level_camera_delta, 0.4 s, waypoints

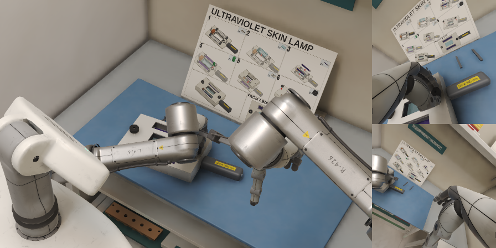R 185 947 820, 0 100 0, 60 0 80, 104, tips 9 -10 133, 25 112 135, 7 113 135, -11 113 131. L 55 1241 1180, 0 100 -1, -26 -1 -97, 19, tips 16 -34 134, 25 -70 135, 7 -69 134, -11 -44 66. Base. Camera 1315, 1 70 72, 100 -2 0

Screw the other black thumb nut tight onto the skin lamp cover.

R499500501500500500500 L500500501500592500485t501484496i499507497m500505498r500499495 B500500500
